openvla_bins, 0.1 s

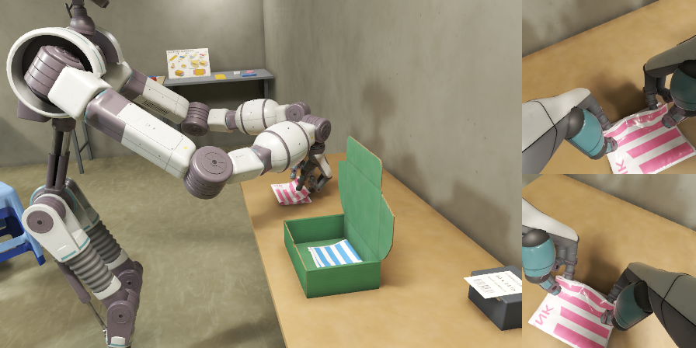R 159 53 1588, -53 75 40, 85 43 32, 5, tips 21 41 155, 24 79 156, 9 54 89. L 145 12 1705, -46 89 4, -85 -43 -31, 5, tips 21 -40 154, 24 -76 156, 9 -54 86. Base. Camera 666, -5 -93 -36

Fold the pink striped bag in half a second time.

130 125 126 129 129 126 84 128 126 128 128 130 128 128 128 128 130 125 127 127 129 126 82 128 128 128 128 127 127 128 128 125 128 128 128
